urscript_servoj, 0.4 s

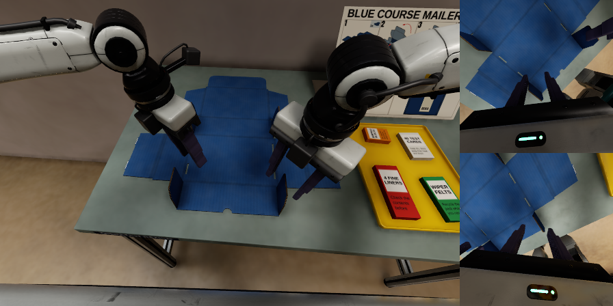R joints 115 36 -117 125 -81 64 -54, 359 -107 106, 4 10 -99, -68 -73 -10, 60. L joints 92 40 -92 111 95 -77 30, 419 94 109, 1 -22 -98, -65 -74 16, 44. Torso joints 387. Base. Head 2 54. Camera 143 2 497, 59 2 -81, 3 -100 0
servoj([2.0045, 0.6291, -2.0360, 2.1752, -1.4097, 1.1168, -0.9493]) # right
rq_move(135) # right
servoj([1.6000, 0.7021, -1.6082, 1.9371, 1.6533, -1.3386, 0.5181]) # left
rq_move(167) # left
set_torso([0.387])
set_base([0.000, 0.000, 0.0000])
set_head([0.0282, 0.9401])

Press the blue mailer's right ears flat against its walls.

servoj([2.0162, 0.5260, -2.0957, 2.1296, -1.3940, 1.1097, -0.2877]) # right
rq_move(15) # right
servoj([1.5029, 0.5923, -1.6034, 1.7547, 1.6088, -1.2730, -0.1629]) # left
set_head([0.0292, 0.9372])
